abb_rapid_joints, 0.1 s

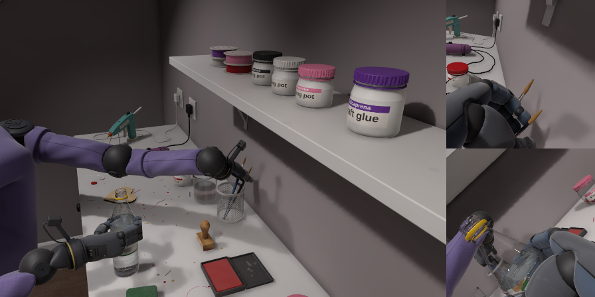R joints 63 10 -64 95 -155 21 -67, 548 161 123, -13 99 -4, 99 13 1, 38, tips 17 15 105, 26 68 106, 7 68 106. L joints 90 18 -38 35 -13 -102 149, 725 490 128, 57 52 -64, 73 -67 12, 15, tips 17 -26 105, 26 -57 106, 7 -57 106. Torso joints 219. Camera 1053 -447 622, -36 85 -38, 92 40 1
T_ROB_R: MoveAbsJ [63.4,9.7,-63.5,94.9,-154.7,21.0,-66.8], vmax, fine, tool0;
T_ROB_R: g_MoveTo 37.8;
T_ROB_R: Set_thumb [17.1,14.8,104.9];
T_ROB_R: Set_index [26.3,68.3,105.8];
T_ROB_R: Set_middle [7.2,68.3,105.9];
T_ROB_L: MoveAbsJ [90.1,17.7,-38.3,35.4,-13.4,-102.1,149.3], vmax, fine, tool0;
T_ROB_L: g_MoveTo 15.4;
T_ROB_L: Set_thumb [16.8,-25.7,105.3];
T_ROB_L: Set_index [26.3,-56.7,106.2];
T_ROB_L: Set_middle [7.2,-56.7,106.2];
Set_torso [219.1];

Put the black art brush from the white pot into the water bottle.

T_ROB_R: MoveAbsJ [63.4,9.7,-63.5,94.9,-154.8,21.0,-66.8], vmax, fine, tool0;
T_ROB_R: g_MoveTo 23.0;
T_ROB_R: Set_thumb [18.6,39.2,99.7];
T_ROB_R: Set_index [26.3,50.1,101.3];
T_ROB_R: Set_middle [7.2,59.1,104.3];
T_ROB_L: MoveAbsJ [89.9,18.0,-38.3,35.9,-13.4,-102.3,149.2], vmax, fine, tool0;
T_ROB_L: g_MoveTo 9.0;
T_ROB_L: Set_thumb [16.8,-29.2,105.3];
T_ROB_L: Set_index [26.3,-52.7,106.2];
T_ROB_L: Set_middle [7.2,-52.7,106.2];
